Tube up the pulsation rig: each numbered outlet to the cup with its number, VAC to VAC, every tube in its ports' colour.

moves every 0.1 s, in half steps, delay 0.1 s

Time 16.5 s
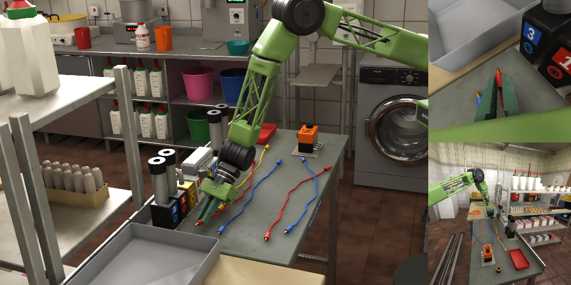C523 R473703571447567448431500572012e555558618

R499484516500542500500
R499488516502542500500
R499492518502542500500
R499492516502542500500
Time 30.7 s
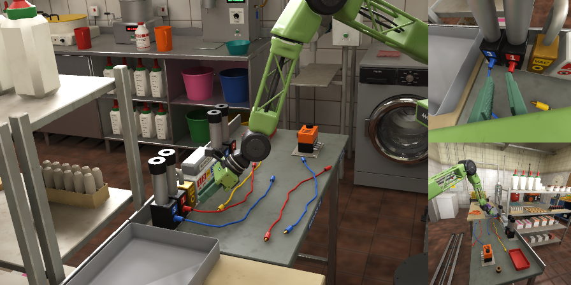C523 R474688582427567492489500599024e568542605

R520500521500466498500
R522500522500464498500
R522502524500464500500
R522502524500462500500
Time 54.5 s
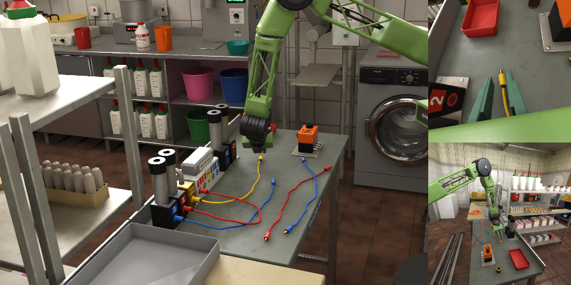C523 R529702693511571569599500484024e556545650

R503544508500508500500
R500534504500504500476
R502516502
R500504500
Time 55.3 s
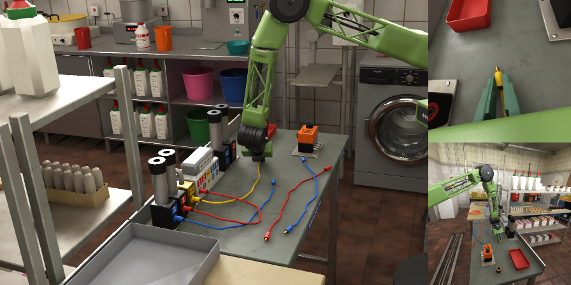C523 R530711694515571569598500479013e551554652

hold
R498476496500498500500
R495446486500492500500
R481424461500476500500
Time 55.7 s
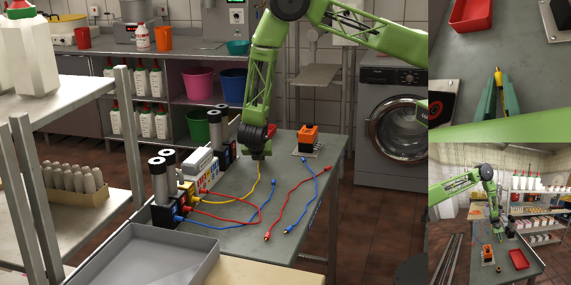C523 R529707693514571569598500481013e552553651

R465422437500460500500
R453436419500452500500
R447454414500446500500
R443472410500444500500
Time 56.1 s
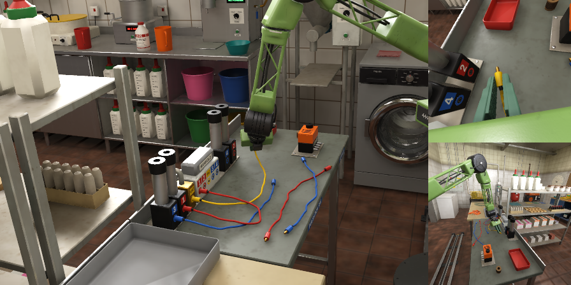C523 R521692679492571570599500511013e561538641

R447482408500442500500
R447488408500442500500
R446496406500444502500
R446502406498444502500
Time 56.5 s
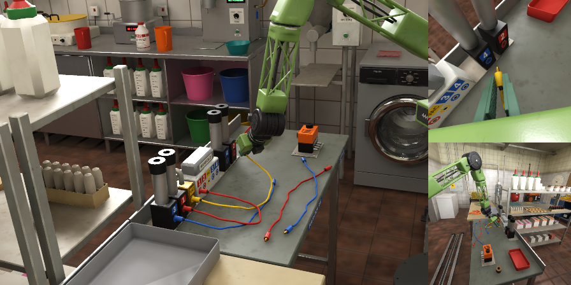C523 R509688659464571561586499552013e566533629

R446506406498444500500
R445514410500444500500
R445524414498448500500
R447538434498456500500
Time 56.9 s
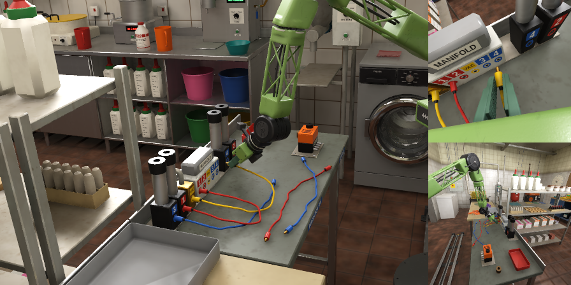C523 R498690638442571541557499582013e567534622

R451548458498468500500
R458548481498482500500
R470538498500492502500
R484520505
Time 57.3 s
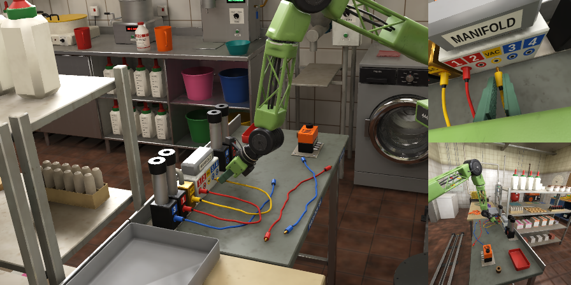C523 R488699630435571528539500592013e562543621

hold
hold
R500500502
hold
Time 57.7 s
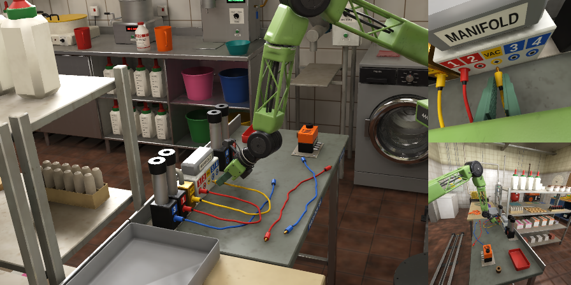C523 R487701631435571528539500592013e560546621

hold
R500500502
hold
hold
hold
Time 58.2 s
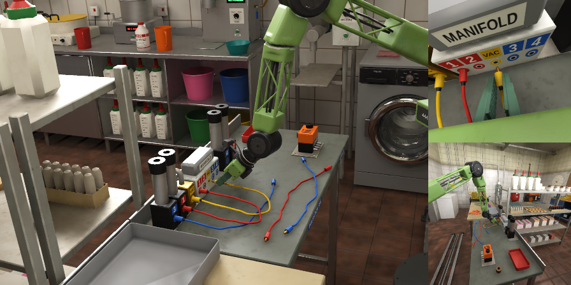C523 R487701631435571528539500592013e560546621

R490502503
R482502505
R479502508
R479500508
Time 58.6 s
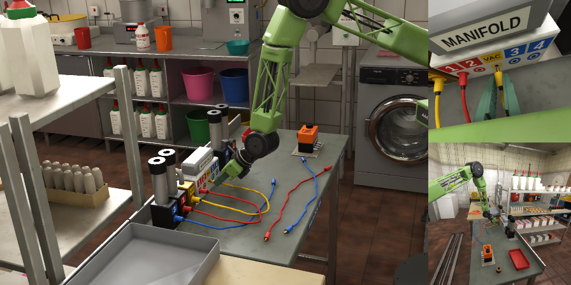C523 R484702632435571528539500592013e559546622

R479500510
R473498512500500504500
R469498512
R465498513503500508500
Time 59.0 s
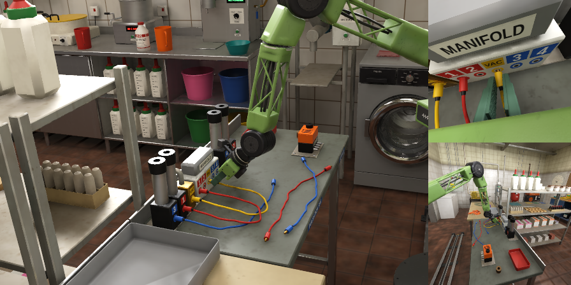C523 R482702633436572527539500592013e559547624

R465498513
hold
hold
R488500505500500504500
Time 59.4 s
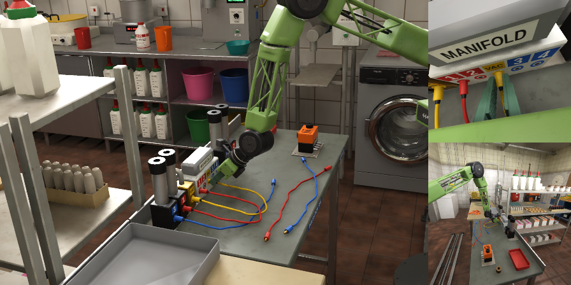C523 R481701633436571528539500592013e558547624

R500500500500500502500
R504500500
hold
hold
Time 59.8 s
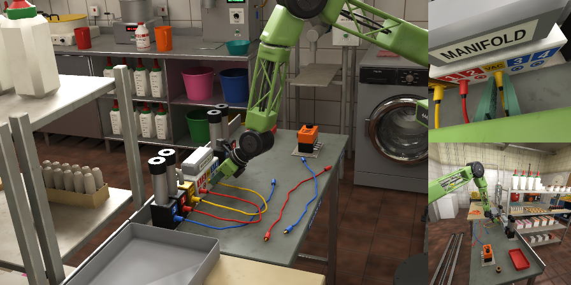C523 R481701633435571527539500592013e559547624

R502500502500500500511
R500500502
hold
R504498500
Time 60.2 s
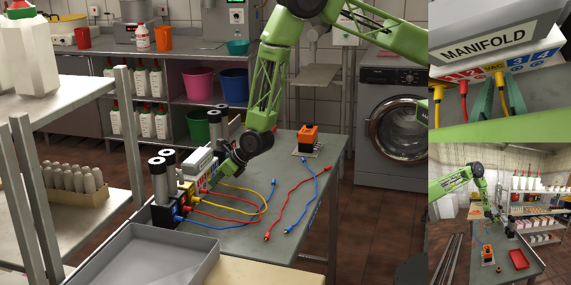C523 R481701633435571527539500592024e559547624

R520480494500504500500
R539458491500510500500
R568446493502524500500
R588450499502540500500
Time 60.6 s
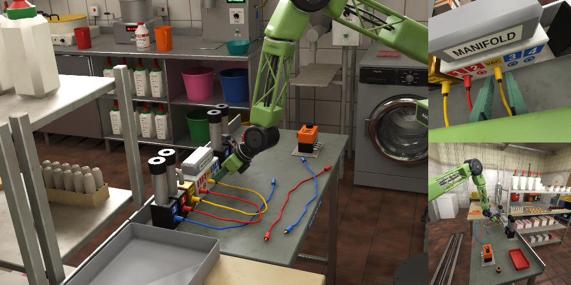C523 R487695632437571531544500590024e562542622

R591466503500550500500
R585480509500556500500
R579490514500558498500
R579496516500558498500
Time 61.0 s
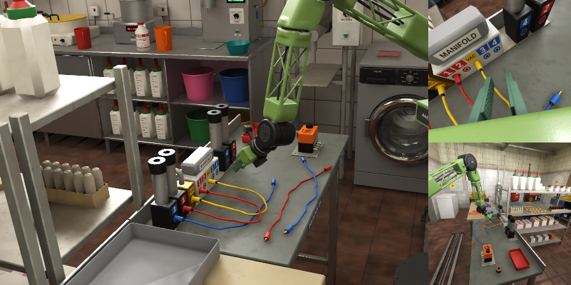C523 R506689633452571552574501567024e570534613

R578502516500560498500
R575508514502560498500
R571512514502558498500
R568516517500556498500
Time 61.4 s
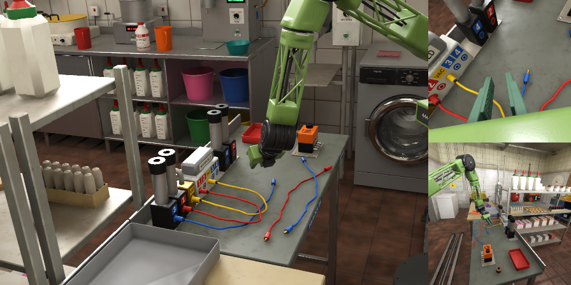C523 R523689636479571567595500530024e571534608

R557520516500550498500
R545522512500542500500
R533524509500532500500
R523524508500524498500
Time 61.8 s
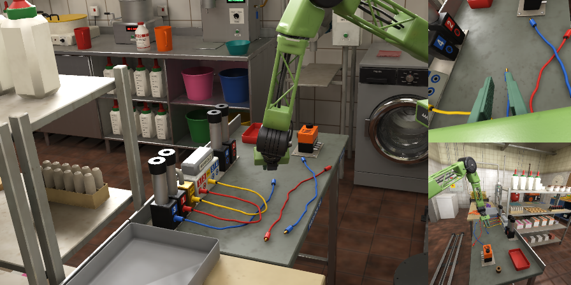C523 R534693639502572570600501496024e569538608

R512516505500514498500
hold
hold
hold
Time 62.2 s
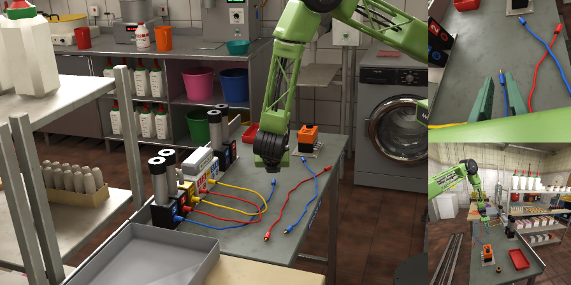C523 R537696640509571569599500487024e566541609

hold
hold
R500500498
R500498498
hold
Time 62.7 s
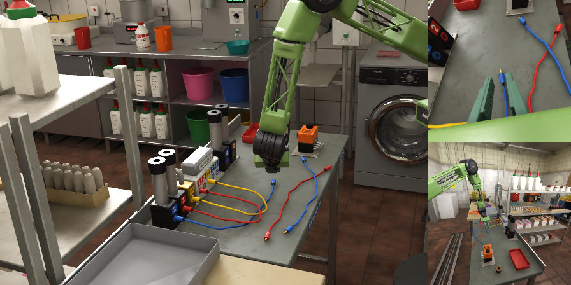C523 R537696640509571569599499488024e566541609

hold
hold
R503522508500502502500
R503544516500506502500
R501556518500506500500
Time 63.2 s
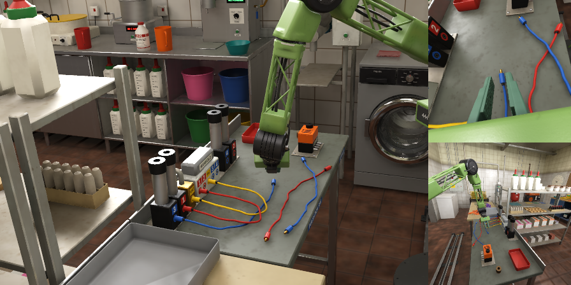C523 R537697641509572569599500487024e566542609

R501554514500504500500
R503544510
R500534506500502500476
R500516502
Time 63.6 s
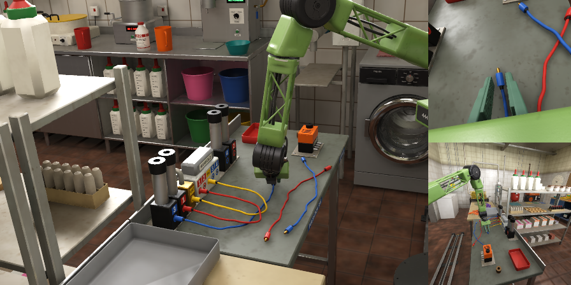C523 R537709644511571569599500484024e560552610

R500506500
hold
hold
hold
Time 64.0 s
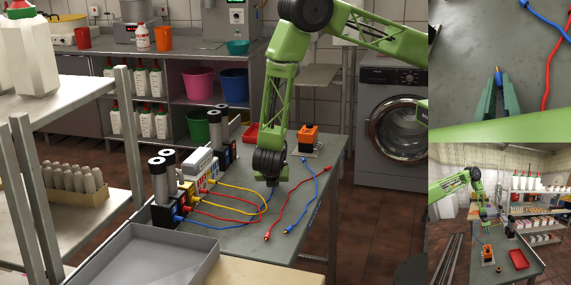C523 R537711644512571569599500483014e559554610

hold
hold
R498474500500496500500
R494448498500490500500
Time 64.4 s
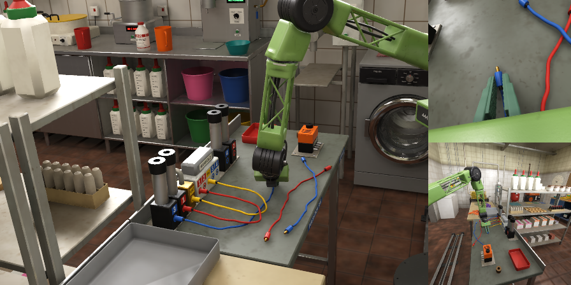C523 R537711644512571569599500483013e559554610

R480434496498476500500
R457438495500462500500
R445454494500452500500
R443472492500446500500
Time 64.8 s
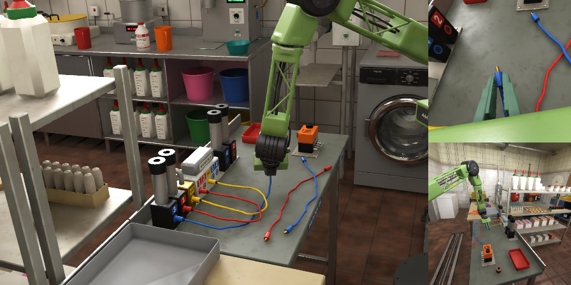C523 R534700644502572569600500496013e565542610

R441484491500446500500
R441488489500446502500
R441494491500446502500
R441498491500446500500
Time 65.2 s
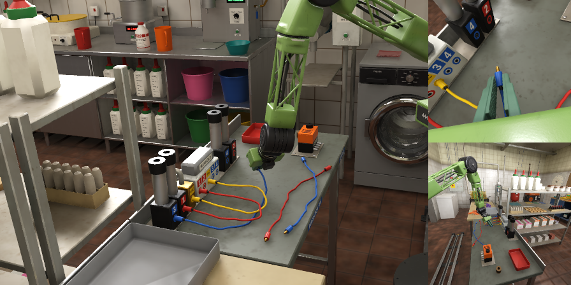C523 R520693641472572564592500540013e568537611

R441500489500446500500
R441502489500446502500
R443508488498448502500
R443514490498452500500
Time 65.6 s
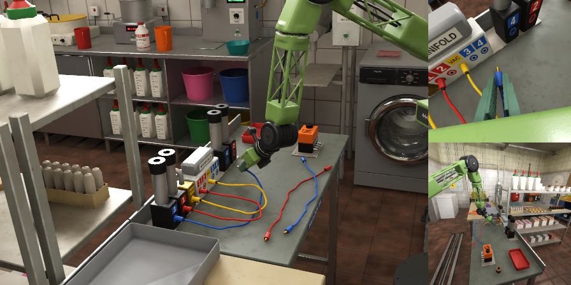C523 R507693639449571548569500573013e567536617

R445522494498458500500
R448530500500466500500
R456530505500480500500
R467524509498492500500
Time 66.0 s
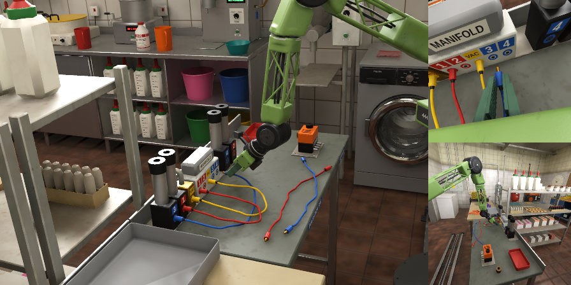C523 R495698638437572530543500590013e562540625

R483514507
hold
hold
hold
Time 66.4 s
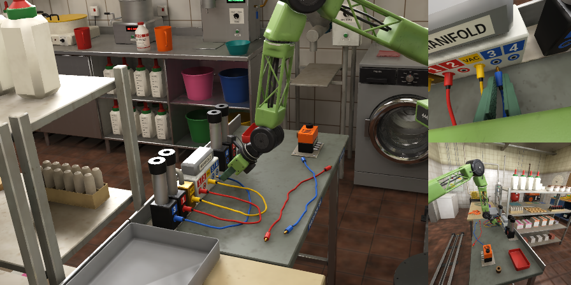C523 R490701639436572527539500592013e560544628

R490500503
R483500507
R481502510
R479500510
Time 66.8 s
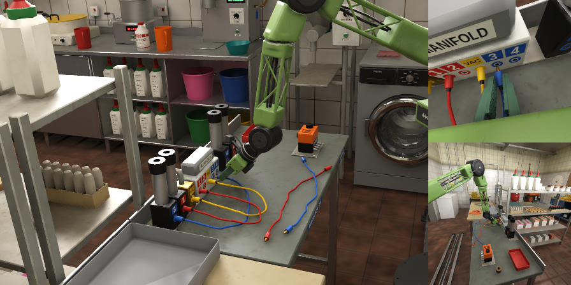C523 R488701640436572527539500592013e559544628

R477500510502498502500
R475500510
R473498510502500504500
R467498513502500506500
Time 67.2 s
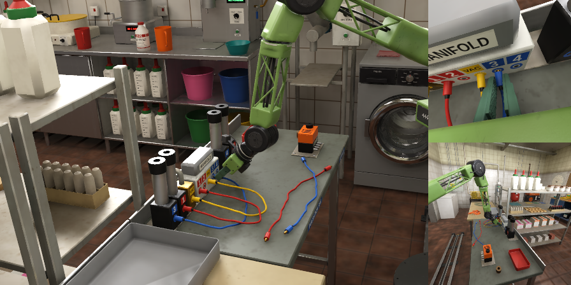C523 R486701641436572527539500592013e559545630

R469498511
R475498508501500508500
hold
hold
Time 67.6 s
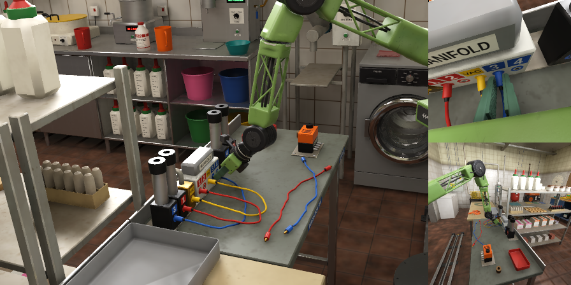C523 R485701641436572527539499592013e558545630

R488498503500500504500
R502498498500500502500
R504500498
hold
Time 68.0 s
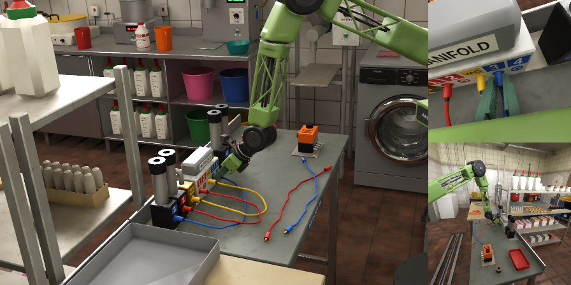C523 R485701641436572527539500592013e558545630

hold
R502500502500500500511
R500500502
hold
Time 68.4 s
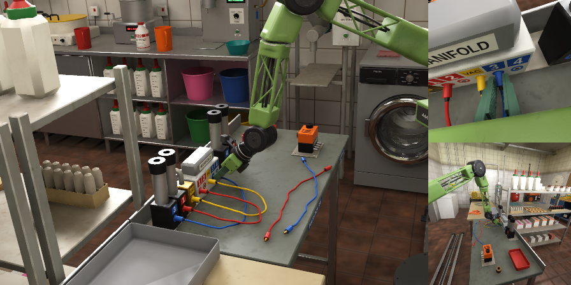C523 R485701641435571527539500592013e558545630

R504496498
R522478494500502500500
R544458497500506500500
R577450510500518500500
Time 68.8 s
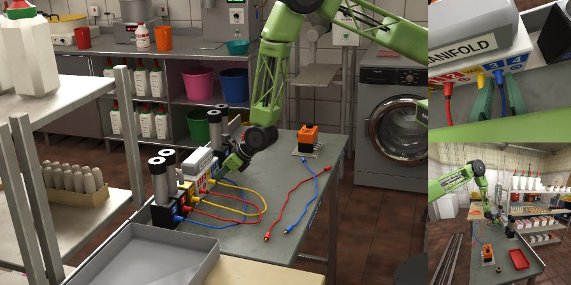C523 R487700641436571527539500592024e560543630

R605456528500530498500
R622466543500538498500
R627478556500544498500
R627490564500548498500
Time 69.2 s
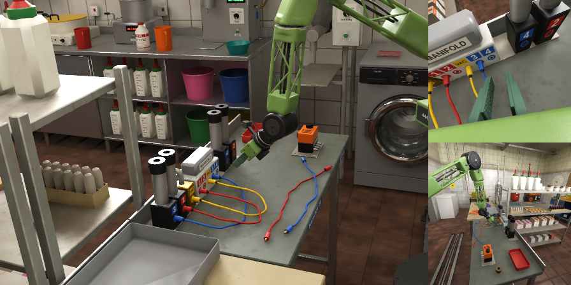C523 R507690646442572539556501583024e568531627

R628496570500550498500
R630502572500550498500
R628506572500552498500
R624510572500552498500
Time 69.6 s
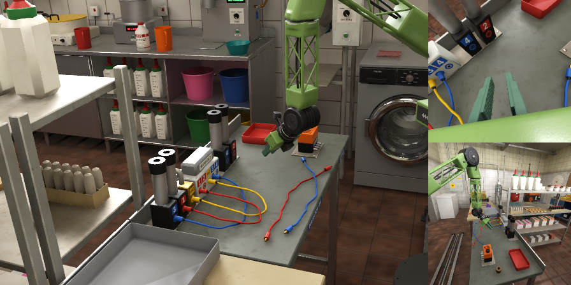C523 R535688661460573556582501558024e570527628

R618516569500550498500
R601522562500544498500
R584526553500538498500
R562526543500530498500
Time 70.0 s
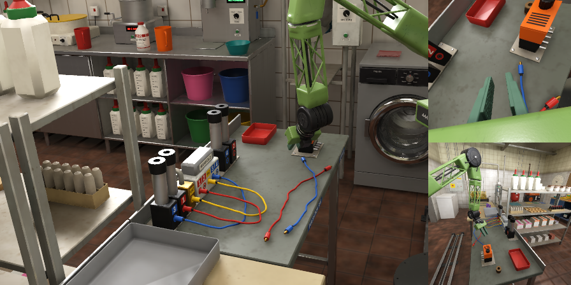C523 R560691675482573566597501526024e568529633

R541524531500520498500
R521514516500510500500
hold
hold
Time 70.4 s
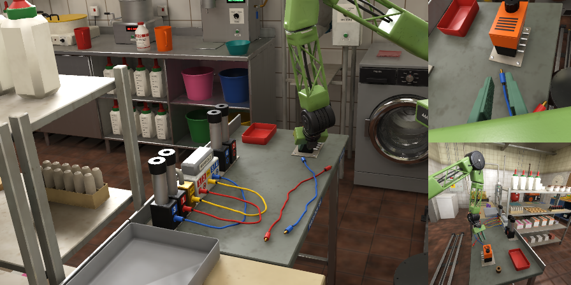C523 R570696682492574567599501511024e564534638

hold
hold
hold
R499522508500502498500
R499544514500504498500
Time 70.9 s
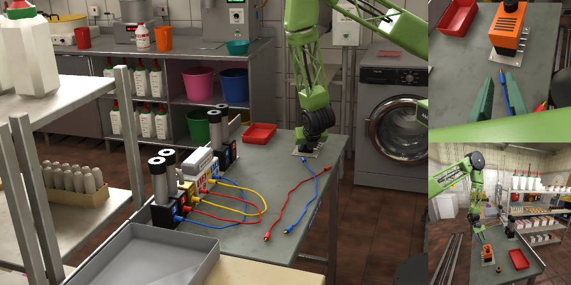C523 R570696682493573567599501510024e564534638

R497556516500504500500
R499554512502504500500
R499544508
R498532504500502500476
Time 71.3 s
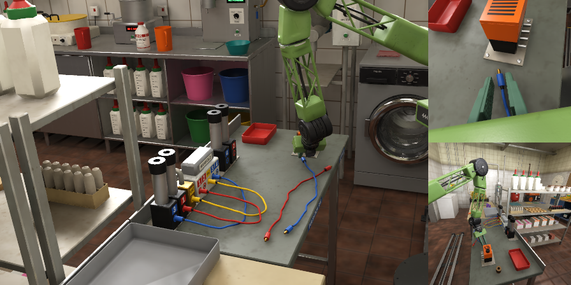C523 R570707685495573568600500507024e557546640

R502516502
hold
hold
hold
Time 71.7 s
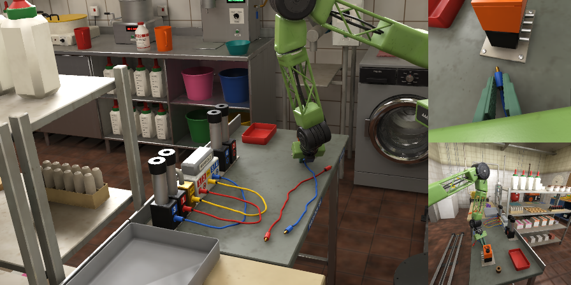C523 R569711686496573568600500506014e554550641

R500500500
hold
hold
R498472498500496500500
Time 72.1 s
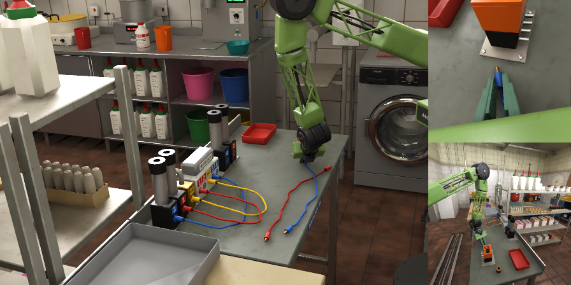C523 R569711686496573568600500506013e554551641

R490444495500492500500
R463422487500480502500
R430420481500464500500
R408432475500452500500
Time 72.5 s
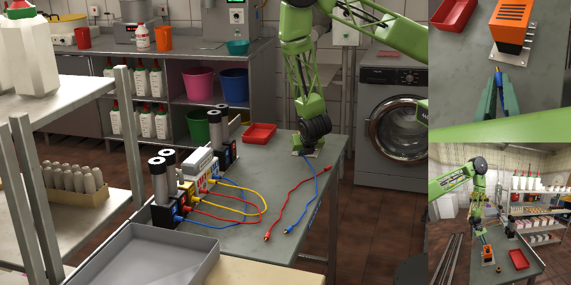C523 R566701684490573567599500514013e560539640

R397452472500446500500
R391474469500444500500
R393486468500444502500
R393496468498444502500
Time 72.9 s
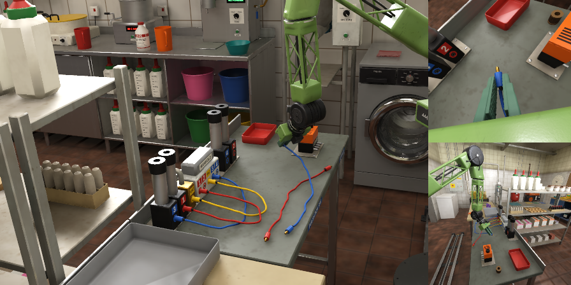C523 R544689678467573559586499550013e568527641

R393504466498444500500
R391514469498444500500
R395526472498448500500
R412542483498460502500
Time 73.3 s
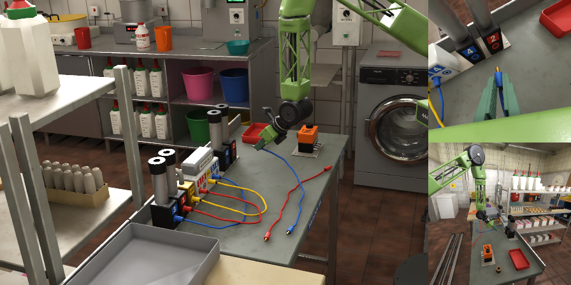C523 R521690671446573540559499581013e567528647

R433552493500472502500
R452548502500484500500
R468538507
R484522505
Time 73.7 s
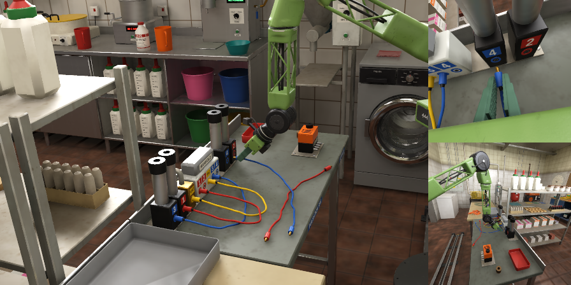C523 R505699669438573528540499592013e560538652

hold
hold
hold
R492502505
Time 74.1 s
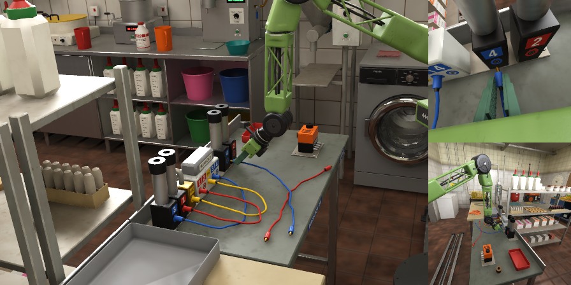C523 R503701670438573527539499592013e559540653

R487500509
R481500510498498500500
R479500508
R479500510500500502500
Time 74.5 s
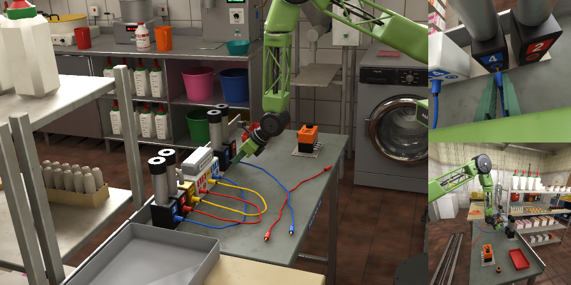C523 R500701671437573526539500592013e558541655

R475500510
R471500512502500506500
R469500512
R467500513503500508500
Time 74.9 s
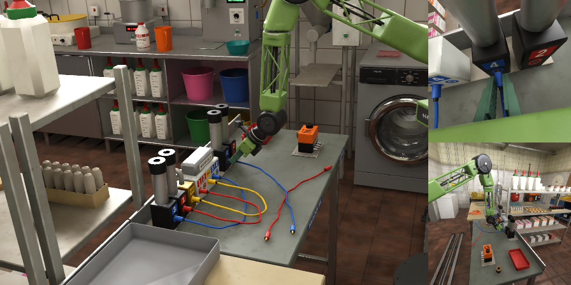C523 R499701672438574526539500592013e558541656

hold
hold
hold
R490500505500500502500
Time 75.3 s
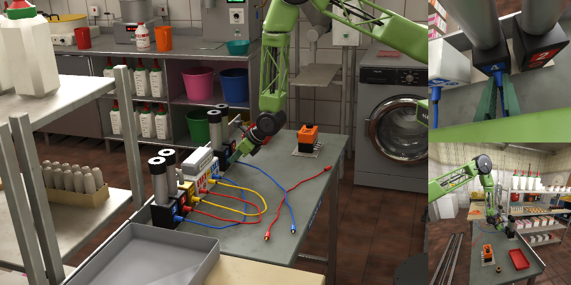C523 R498701672437573526539500592013e558542656

R502502500500500500500
R504502500
R504502500
hold
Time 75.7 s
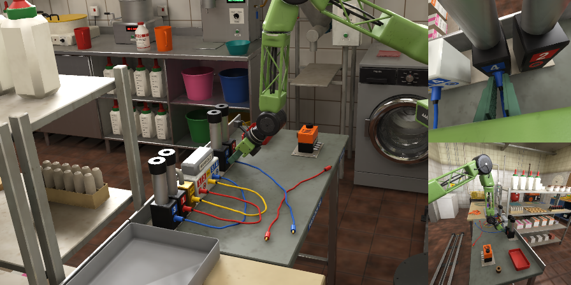C523 R498701672437573526538500592013e558541656

hold
R504502502500502498511
R502502502
hold
R502496498
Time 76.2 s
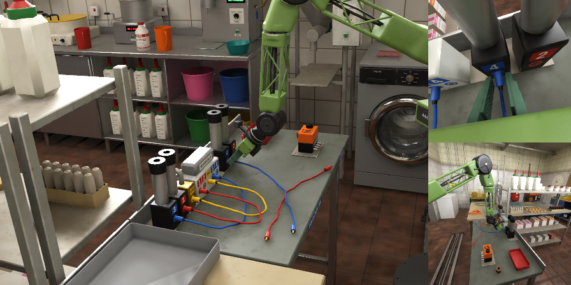C523 R498702672437573527539500592024e558542656

R515482489500498500500
R530464474500492500500
R546454446500480500500
R556456419500468500500
